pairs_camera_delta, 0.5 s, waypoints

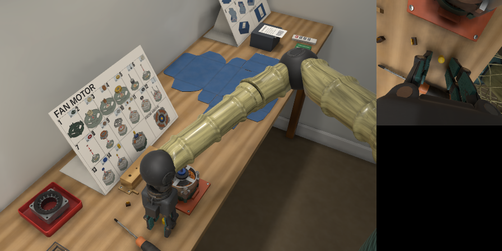R -75 272 1035, -1 74 67, 90 31 -32, 42. Camera 921, 0 -74 -68

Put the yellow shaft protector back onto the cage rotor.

position x=+0 y=+0 z=-1 rotation rx=+0.0 ry=+0.0 rz=+0.1 grip=-42
